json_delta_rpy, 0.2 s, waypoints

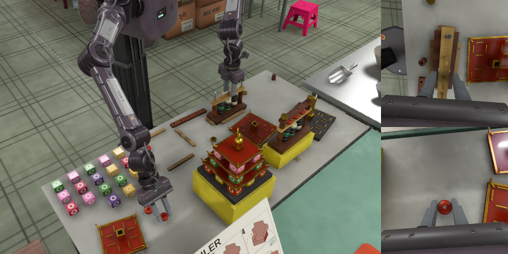R 546 -663 848, 47 -18 -86, -35 -94 0, 27. L 485 -46 946, 0 0 -100, 94 -35 0, 32. Base. Camera 933 -1152 1812, -37 64 -67, 86 50 0

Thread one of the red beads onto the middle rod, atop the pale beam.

{"right": {"position": {"x": -4.5, "y": 25.5, "z": 32.5}, "rotation": {"roll": 0.2, "pitch": 0.1, "yaw": 0.0}, "grip": 0.00}, "left": {"position": {"x": 6.9, "y": 22.6, "z": 34.2}, "rotation": {"roll": 1.9, "pitch": -0.9, "yaw": -4.2}, "grip": 0.35}, "base": {"forward": 0.1, "left": 0.0, "turn_left": 0.0}}
